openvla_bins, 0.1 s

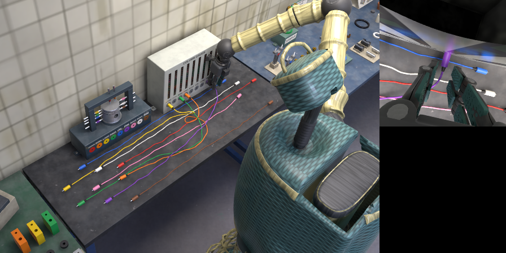R 120 -213 2106, -18 56 81, 74 -47 49, 29. Base. Camera 2312, 7 -67 -74

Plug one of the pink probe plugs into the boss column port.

135 126 121 126 143 143 97 128 128 128
